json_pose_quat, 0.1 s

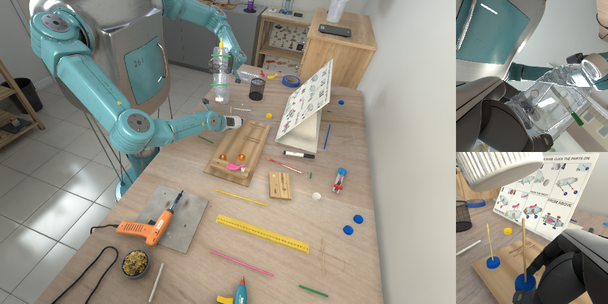R 449 89 829, -23 59 -77, 90 43 5, 16, tips 15 24 124, 15 65 126, 6 44 64. L 399 80 1081, 51 -81 28, 86 51 -8, 23, tips 20 -27 124, 21 -66 125, 4 -63 124. Base. Camera 666 -668 1471, -19 67 -72, 94 34 7
{"right": {"position": [0.449, 0.089, 0.829], "rotation": [0.270, -0.495, -0.801, -0.201], "gripper": 0.016, "thumb": [0.015, 0.024, 0.124], "index": [0.015, 0.065, 0.126], "middle": [0.006, 0.044, 0.064]}, "left": {"position": [0.399, 0.080, 1.081], "rotation": [0.684, 0.269, 0.535, -0.416], "gripper": 0.023, "thumb": [0.020, -0.027, 0.124], "index": [0.021, -0.066, 0.125], "middle": [0.004, -0.063, 0.124]}, "base": [0.000, 0.000, 0.000]}

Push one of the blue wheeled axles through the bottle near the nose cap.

{"right": {"position": [0.462, 0.086, 0.851], "rotation": [0.225, -0.470, -0.818, -0.242], "gripper": 0.001, "thumb": [0.015, 0.030, 0.123], "index": [0.016, 0.058, 0.124], "middle": [0.006, 0.044, 0.066]}, "left": {"position": [0.399, 0.076, 1.080], "gripper": 0.007, "thumb": [0.022, -0.037, 0.122], "index": [0.021, -0.056, 0.122]}}
